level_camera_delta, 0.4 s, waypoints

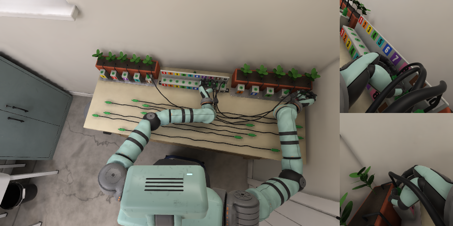R 591 846 340, 30 34 89, 95 -1 -31, 0, tips 15 30 89, 16 48 90, 5 37 57. L 135 863 426, 60 13 79, 80 -5 -60, 10, tips 14 -24 90, 14 -56 91, 6 -37 62. Base. Camera 940, -10 96 28, 99 10 0

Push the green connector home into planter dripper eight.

R500499501500500500505t500497502i499504501m500499506 L501499498500500500501t500501500i500500501m500500500
